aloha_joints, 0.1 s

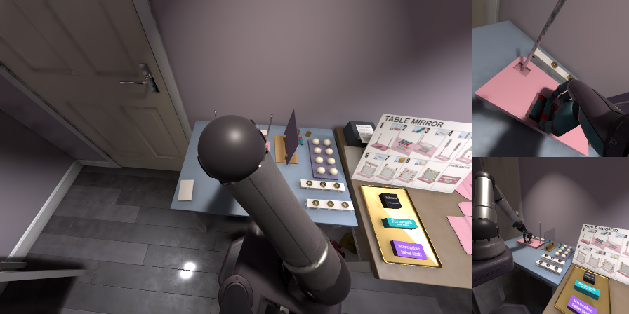R joints -72 45 -32 111 -1 -2 39, 439 334 42, 0 0 -100, 96 28 0, 31, tips 15 15 124, 15 75 125, 6 45 63, -10 42 56, -22 41 51. Torso joints 634. Base. Camera 6 181 745, 49 19 -85, 36 -93 0
[-1.253, 0.790, -0.550, 1.933, -0.016, -0.037, 0.680, 0.32, 0.015, 0.015, 0.124, 0.015, 0.075, 0.125, 0.006, 0.045, 0.063, -0.010, 0.042, 0.056, -0.022, 0.041, 0.051, 0.634, 0.000, 0.000, 0.000]

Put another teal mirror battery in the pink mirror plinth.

[-1.252, 0.793, -0.549, 1.934, -0.016, -0.041, 0.680, 0.36, 0.015, 0.010, 0.124, 0.015, 0.079, 0.125, 0.006, 0.045, 0.063, -0.010, 0.042, 0.056, -0.021, 0.040, 0.052, 0.634, 0.000, 0.000, 0.000]
